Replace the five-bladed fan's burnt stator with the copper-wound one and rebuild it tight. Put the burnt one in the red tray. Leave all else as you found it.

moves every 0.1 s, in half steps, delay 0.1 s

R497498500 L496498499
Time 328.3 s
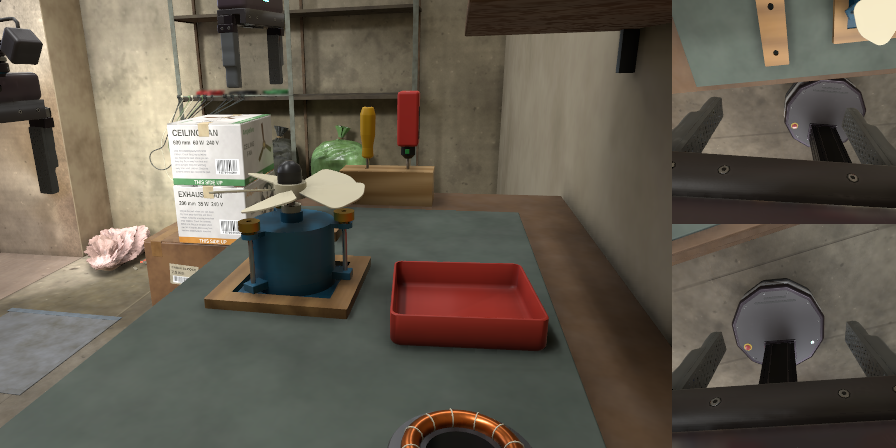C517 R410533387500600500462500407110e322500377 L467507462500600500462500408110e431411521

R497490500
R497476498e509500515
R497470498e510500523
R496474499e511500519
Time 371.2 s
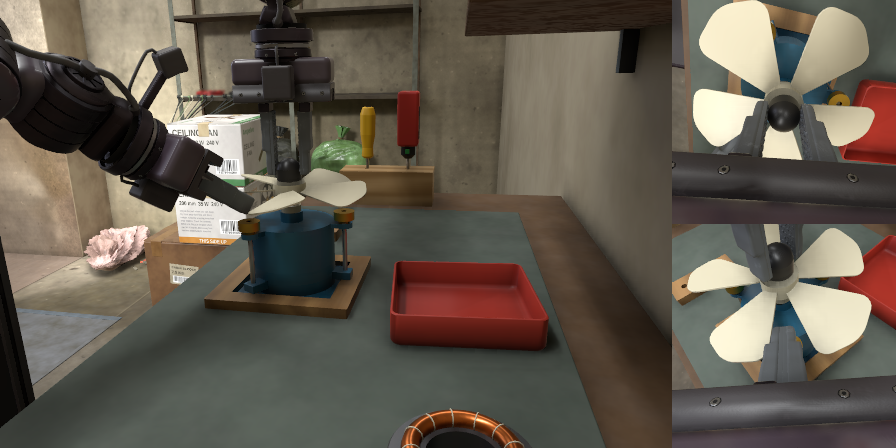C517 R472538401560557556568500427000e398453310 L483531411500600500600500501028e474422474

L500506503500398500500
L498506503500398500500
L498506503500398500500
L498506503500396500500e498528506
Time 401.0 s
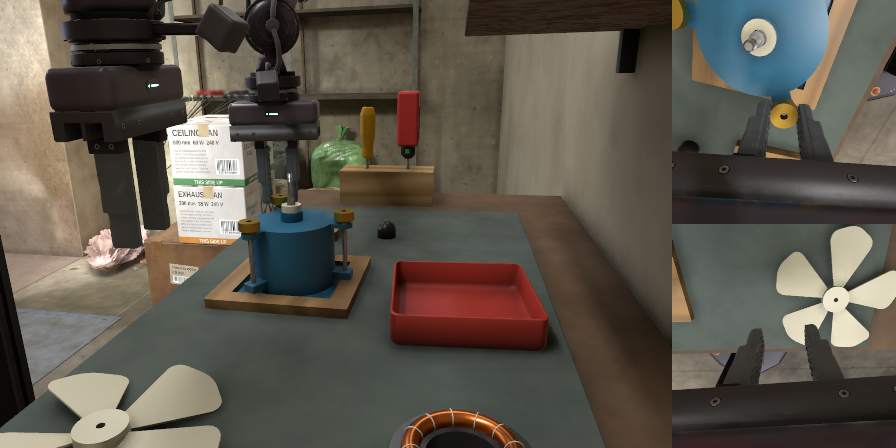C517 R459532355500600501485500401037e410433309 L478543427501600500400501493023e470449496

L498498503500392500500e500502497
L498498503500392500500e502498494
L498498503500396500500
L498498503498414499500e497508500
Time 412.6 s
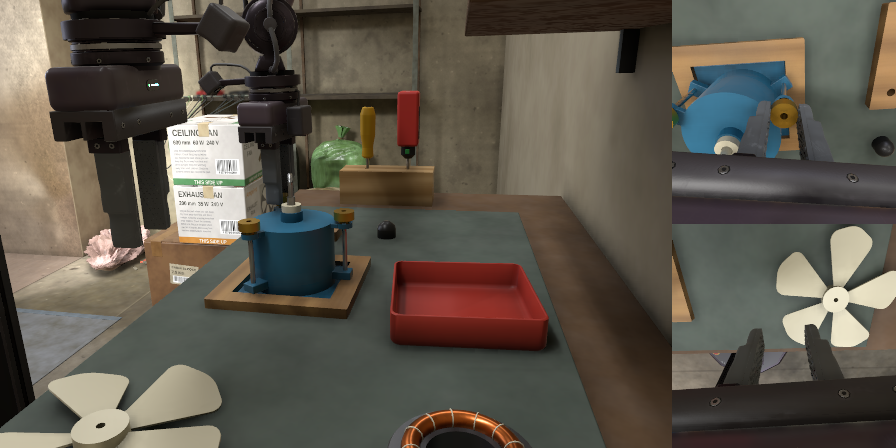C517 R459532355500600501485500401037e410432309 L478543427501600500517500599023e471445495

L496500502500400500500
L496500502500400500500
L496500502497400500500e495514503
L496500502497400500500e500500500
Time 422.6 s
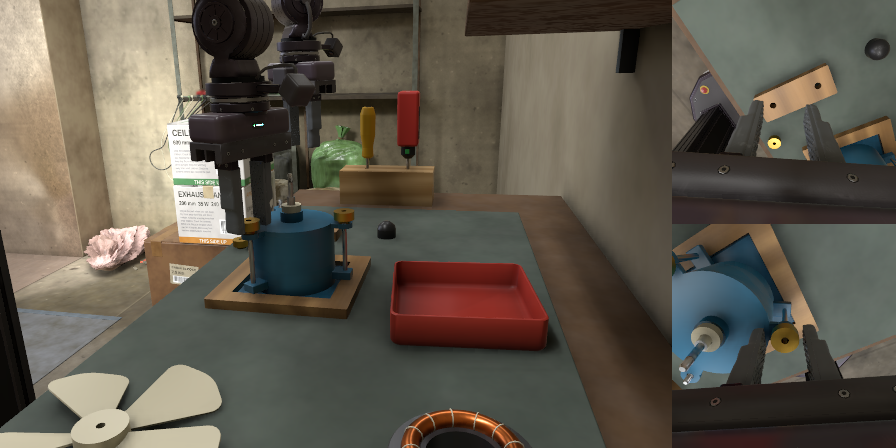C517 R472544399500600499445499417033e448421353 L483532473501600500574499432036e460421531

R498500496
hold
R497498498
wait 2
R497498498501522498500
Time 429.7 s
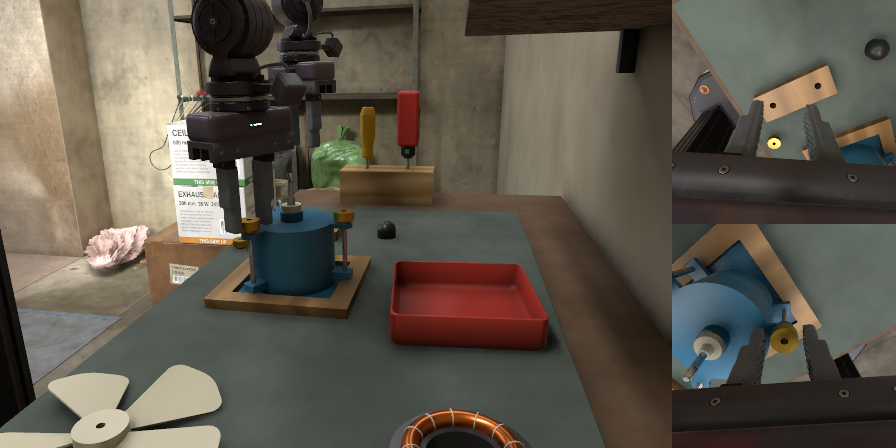C517 R472544399500600500430500429033e447424349 L483532473501600500574499433036e460421531

R498498499500606500500
R498498499500608500500
R498500499500610500500
R497500498501610498500
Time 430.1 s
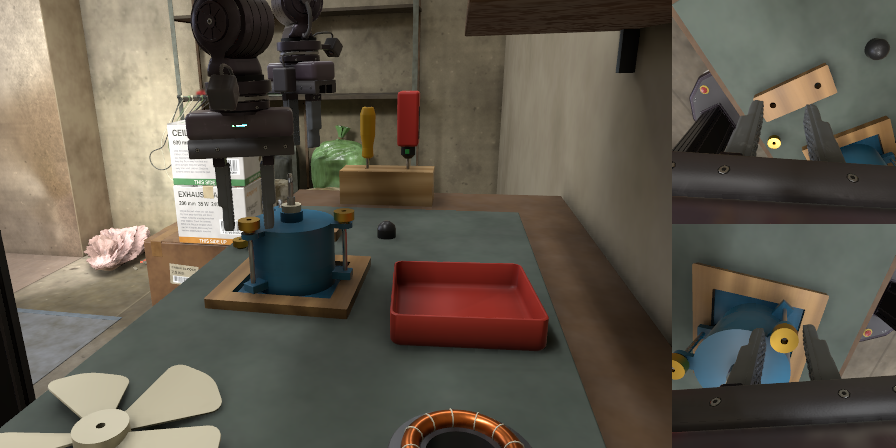C517 R472544399500600499401500510033e444434344 L483532473501600500574499433036e460421531

R497498498501608498500
R497498498500608500500
R497500500500608500500
R498500499501608498500
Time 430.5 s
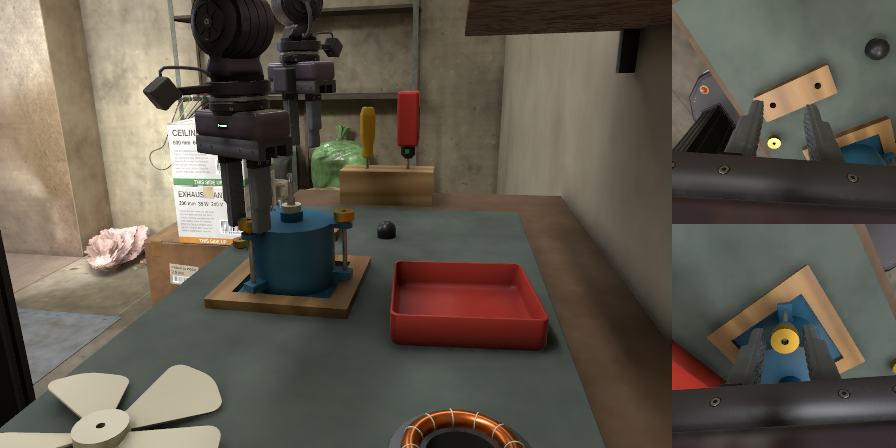C517 R472544399500600499433500574033e442439342 L483532473501600500574499433036e460421531

R498498499501608498500
R496498499500608500500
R497500498500608500500e493522499
R498500499501608498500
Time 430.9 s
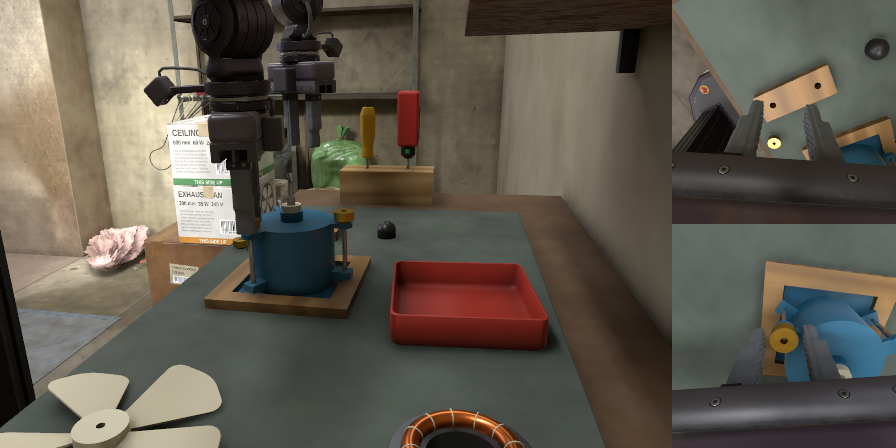C517 R472544399500600499520501598033e438447340 L483532473501600500574499433036e459422531

R498498499501608498500
R496498499502610501500e499504502
R497500498502608501500
R500498500500608500500e503498505
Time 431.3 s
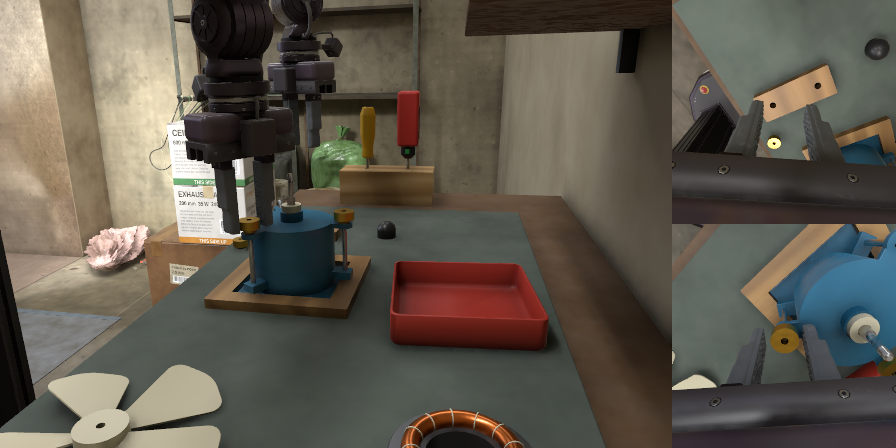C517 R472544399500600500586500551033e437450339 L483532473501600500574499433036e460421531

R496500499500610500500e503498505
R498498499500610500500e503496502
R496500499500608500500e502502504
R498498499501604498500e502502504
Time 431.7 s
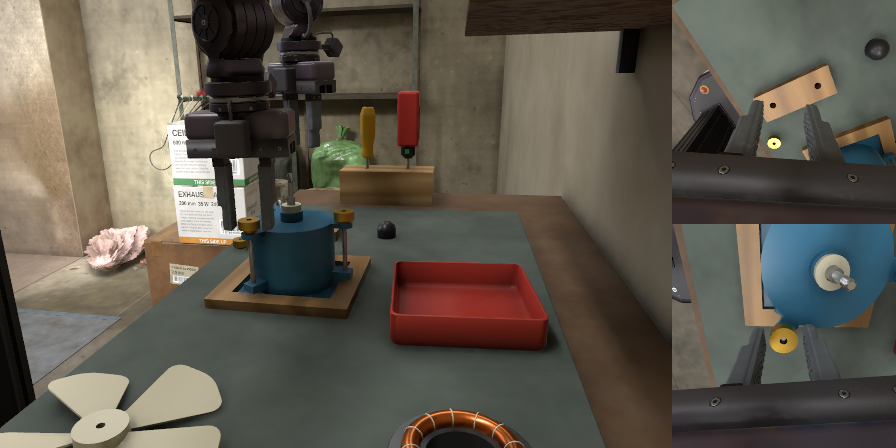C517 R472544399500600500598500480033e437449339 L483532473501600500574499433036e460421531

R496498499501586498500
R497498498500562500466e499506502
R498498499502536501500
Re506488502
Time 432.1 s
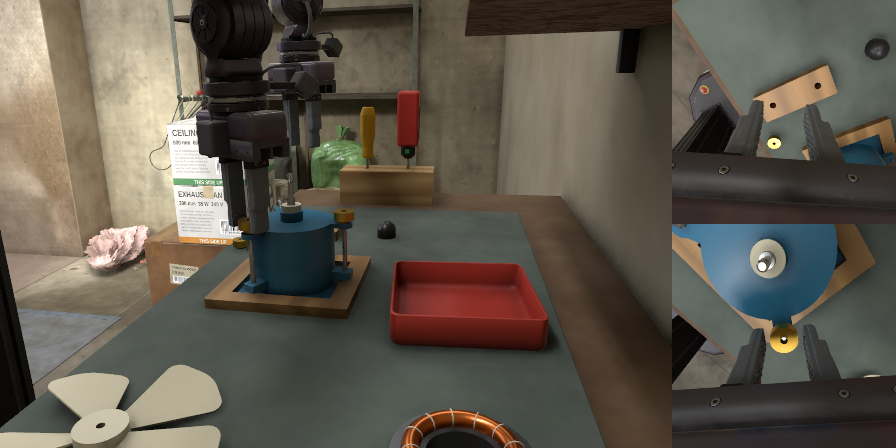C517 R472544399500600499565499424033e437451339 L483532473501600500574499433036e460422531

R497500498500482500500e512476504
R497498500500454500500
R497498498498424499500
R497498498498402499500e514472508
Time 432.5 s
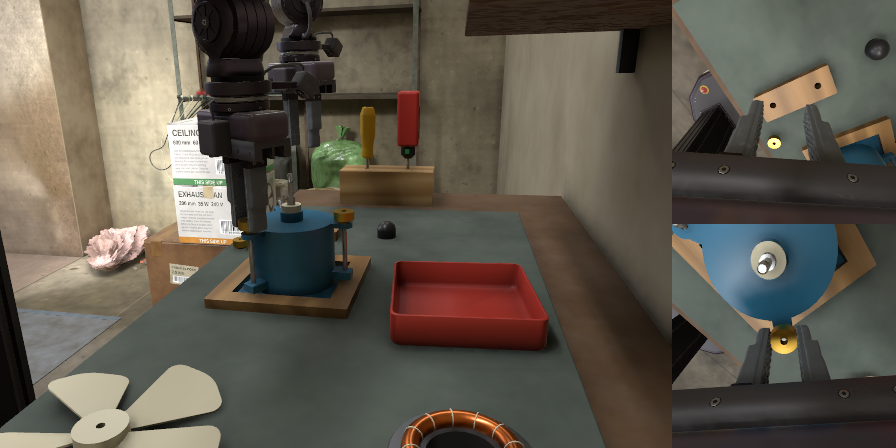C517 R472544399500600500578500438022e439446339 L483532473501600500574499433036e459422531

R497498498498392499500
R497498498498392499500
R497498498498392499500
R497498498498390499500
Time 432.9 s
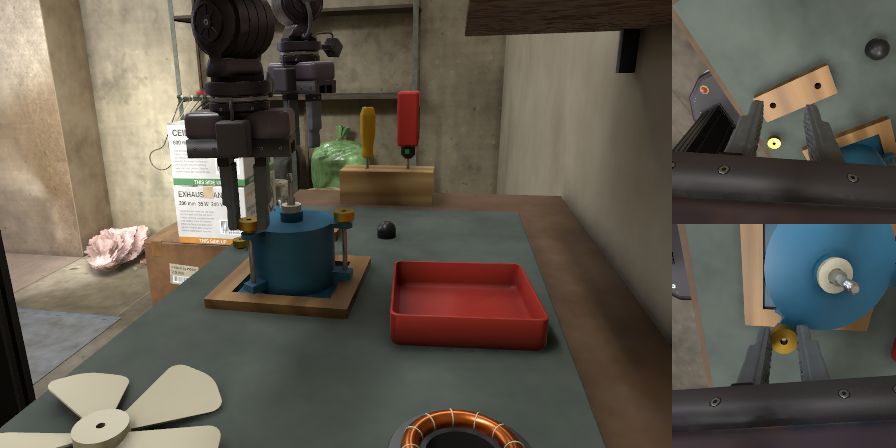C517 R472544399500600500600500504022e441441341 L483532473501600500574499433036e460422531

R497498498498390499500
R497498498498392499500
R498498499498392499500
R498498499498390499500
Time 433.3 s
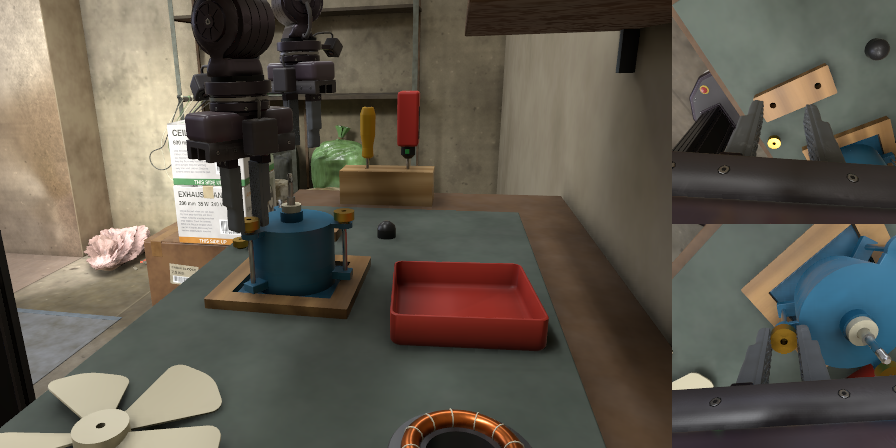C517 R472544399500600500556500583022e444434344 L483532473501600500574499433036e460422531

R498498499498390499500e511468519
R498498499500392500500
R498498499500392500500e506478512
R498498499500390500500e504494508
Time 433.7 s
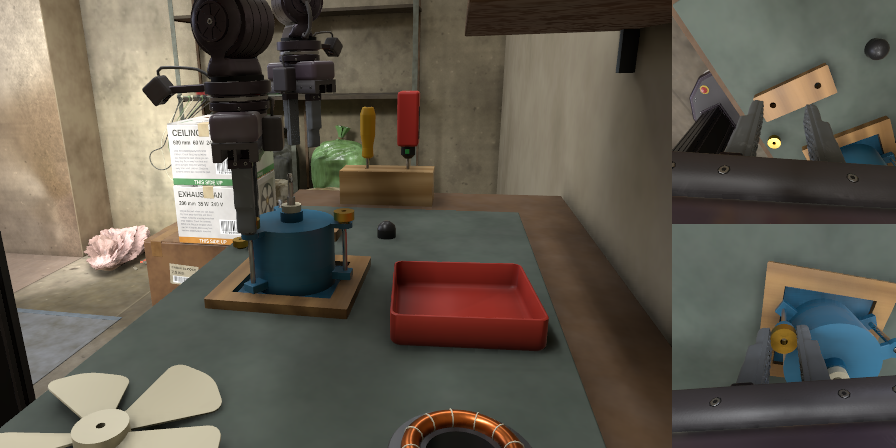C517 R472544399500600500475500597022e446428347 L483532473501600500574499432036e460421531

R498498499500392500500e500506500
R498498499501392498500e498508496
R498498499501392498500e502496504
R498498499498390499500e502498507
